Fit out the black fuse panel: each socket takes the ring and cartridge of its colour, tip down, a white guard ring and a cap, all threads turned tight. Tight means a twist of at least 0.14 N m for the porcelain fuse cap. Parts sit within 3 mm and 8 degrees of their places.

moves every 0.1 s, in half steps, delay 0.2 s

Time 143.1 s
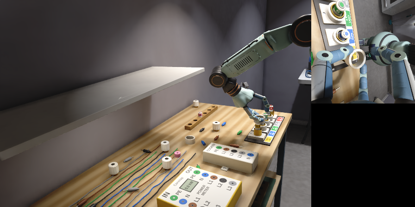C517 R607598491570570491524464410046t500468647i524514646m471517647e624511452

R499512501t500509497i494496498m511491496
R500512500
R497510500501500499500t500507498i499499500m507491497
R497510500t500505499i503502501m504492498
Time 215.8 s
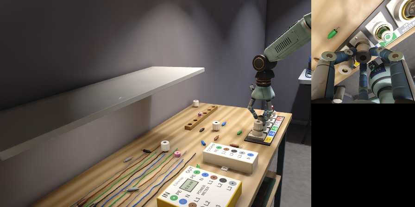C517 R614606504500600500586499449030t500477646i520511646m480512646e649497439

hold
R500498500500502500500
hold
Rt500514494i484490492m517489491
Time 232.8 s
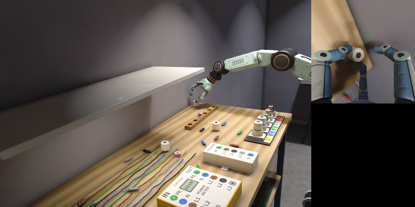C517 R557613618443577529504468595053t500465647i529517647m470517647e653548538

hold
hold
hold
Rt500506500i496497500m505497500
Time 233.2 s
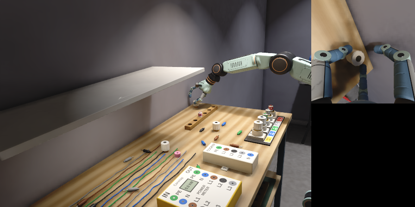C517 R556614618443577529504468595053t500465647i529517647m470517647e652552539

R499500501
Rt500506500i496497500m505497500
Rt500506500i495498500m505497500
Ri495498500m505497500
Rt500507497i492496497m509494496
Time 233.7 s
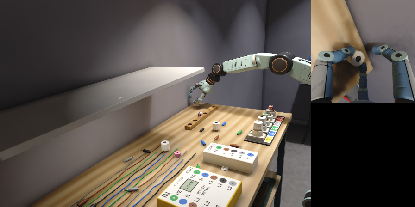C517 R555614619443577529504468595041t500472647i525514647m475515647e652552539

Rt500513494i485491492m518488491
Rt500517492i482489490m521485488
R506486494501498499500t500517492m519484488
R511462483499494496500t500518492m516481489
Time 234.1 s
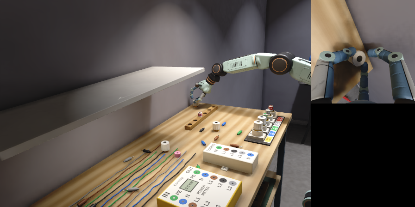C517 R556615619442577529504468595028t500474646i513508642m480516646e652552539

R526450461497486491500t500516493i499499500m510479492
R541460437496476484500t500515494i502501502m508478493
R551470421496470482500t500514494i503502502m506479493
R556478417494468483500t500513495i504502502m505479494
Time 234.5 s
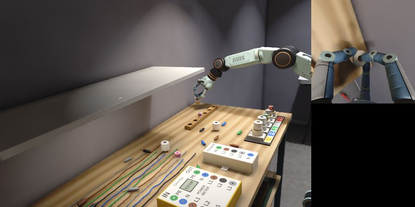C517 R561606610445581522492469595020t500475646i505502638m484518645e656541535

R559482414494466486500t500512495i504503502m504481494
R559482414496464487500m506481494
R559482411494462489500t500515494i499500500m510481493
R559482411494462491500t500518492i495497497m515481490
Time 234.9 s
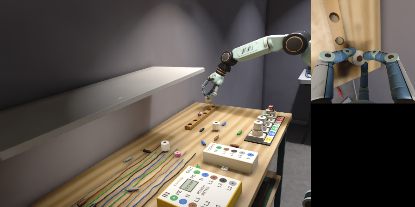C517 R573602591450586507466473590025t500474646i509505640m479514646e663525527

R559482411493462493500t500519492i494496497m517480489
R557482413493464496500
R557484413494464497500t501518492i499499499
R557484413494462500500t501516493i502501501m514480490
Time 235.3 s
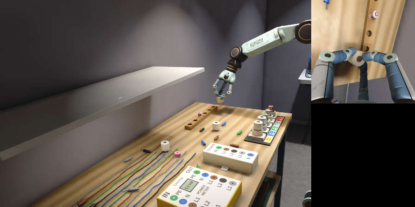C517 R584598574454588492445478580022t500474646i504502637m479515646e670516520

R559482411493462501500t501514494i504503503m512481492
R560482413493464501500t501513495i505503503m510482493
R560482413493464504500
R557484413493464507500t501513495
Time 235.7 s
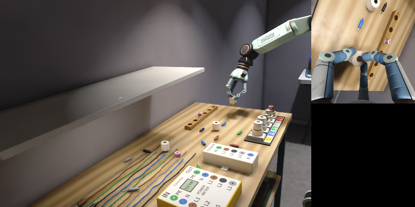C517 R598594552457587475423480561024t500474646i507504639m478515646e681505509

R557484413493464510500t501515494i500500499m512481492
R559482411491464511500
R560486413493466513500
R559490414494466514500t501516493i498499499m513481490
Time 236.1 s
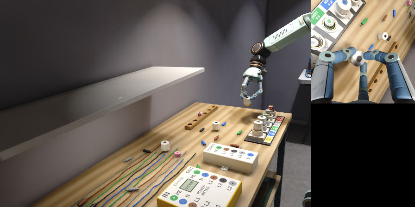C517 R609590535459583462413476543025t500474646i508505639m478514646e687500502

R549502427494472511500t501517492m515480489
R533520448494480508500t501517492i497499499
R519524470497488506500t501517493
R507512490
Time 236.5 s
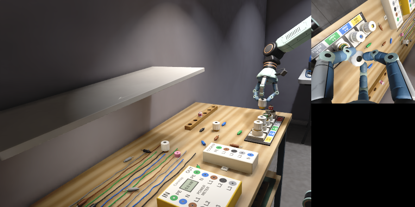C517 R621590516461577450408468523023t500474646i506504638m478514646e696496493

Rt501517492i499499499m516479489
Rt501517493i500499500
Rt501517493m514480490
R500502500499500499500t501516493i501500501
R501506501
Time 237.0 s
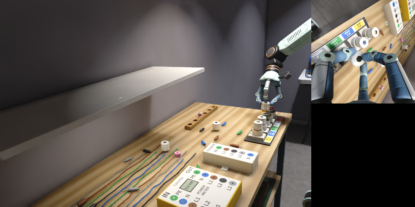C517 R622592515461577449408467521022t500474646i505503637m478514646e696496493

R503510503499500499500
R503512503497500497500t501515494i501501501m512480491
R503512503t501515494
R500510503t501515494i501501501
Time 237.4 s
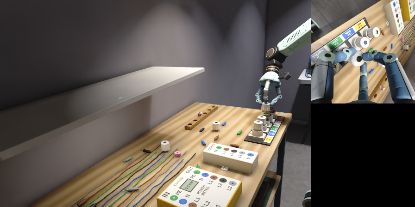C517 R623594515462576448408469522023t500474646i505503638m478514646e695497495

R500510500t501515494m512481492
R500512500
R500512500t501514494i502501500m511482492
R500512500t501514494
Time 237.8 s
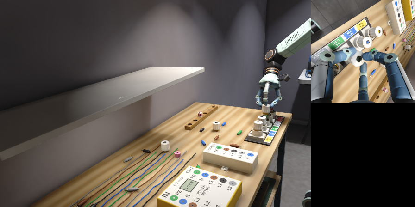C517 R623596515462576447407470522024t500474646i506504639m477514646e693497496

R500510500t501514494m511482492
R500510500t501517493i498499499m514481490
R500512500t501519492i496498498m517480489
R500512500t501519491m518479488
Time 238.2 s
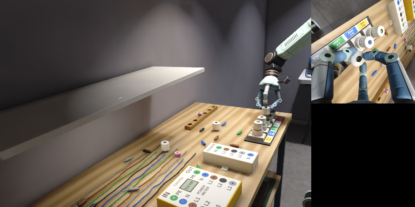C517 R623598516462576447407470522025t500474646i508504639m476513646e692498497

R500510500t501517492m517479488
R500510500t501516493i501500500m516480489
R500512500
R500510500t501515494i502501501m515480490
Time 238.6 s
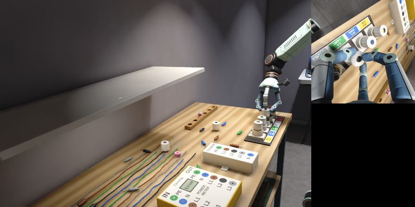C517 R623601515462576447407470522022t500475646i504503637m477514646e691498498

Rt501517492i500500501m516480489
R500498500
R501498501
Rt501516493i499500499m516479489
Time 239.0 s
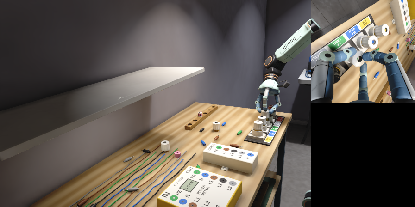C517 R622603515462576447407469522023t500475646i506503638m477514646e691498499

hold
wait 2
R503500500501496501500t501514494m515482490
R503500500503496503500t500506498m506493497
Rt500499500i501500500m499500500
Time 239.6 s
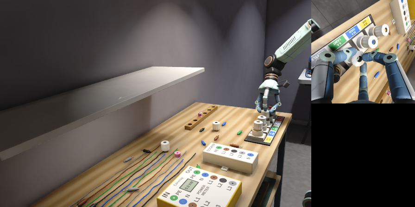C517 R623603515463576447407469521022t500475646i505503638m477514646e691498499

R501498501501502496500t500497500i503501500m498501500
R500500500510504487500t500495500i504503501m496501500
R500500500524502482500t500491500i515509505m493502499
R500500500530500479500t500493501i518511507m493502500
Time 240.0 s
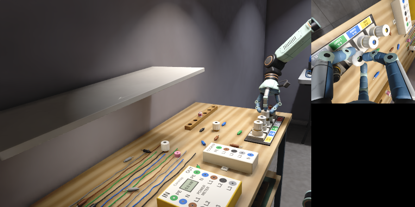C517 R623603516465579450406472520028t500472646i507504638m474517647e692498497

R500500500531500478500t500497501i517510507m497501500
R500502500531500478500i512506504
R500502500531494480500i507504502m501499500
R500502500537460489500i504502501
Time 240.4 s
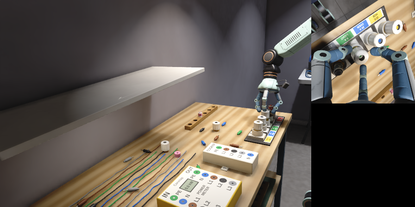C517 R623603516479593470403483515050t500466647i526515645m469518646e695496492

R499502501540424495500
R500502500538406490500
R500504500535402488500
R500502500521402493500
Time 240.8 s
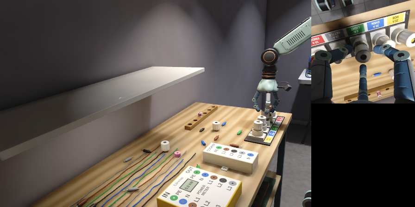C517 R624604517493599489404490473052t500466647i529517646m470517646e695496491

R500500500509402497500t500499500
R500500500501402499500
R500500500500400500500
R500500500500402500500
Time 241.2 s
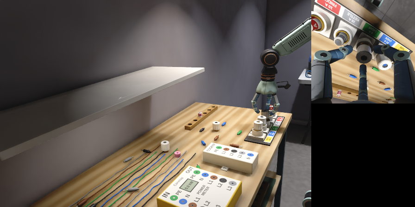C517 R624604517500600501448501415053t500466647i529517646m470517646e694496491

R500500500500402500500
R500500500500400500500
R500500500500400500500
R500500500501402499500
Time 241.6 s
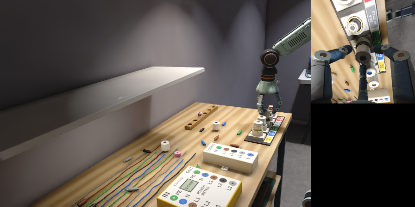C517 R624604517499600500530500404053t500465647i529517646m470517646e694496491

R500500500501408499500
R500500500500442500500
R500500500500480500500
hold
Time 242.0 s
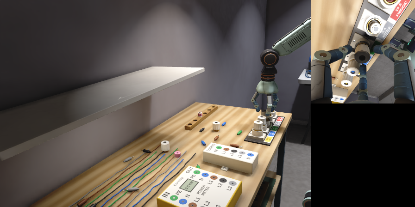C517 R624604517500600500579500439053t500465647i529517646m470517646e694496491

hold
R500500500499504501500t500505500i496498500m504498500
R499500499499506501500
R499500499500508500500t500505500m504498500
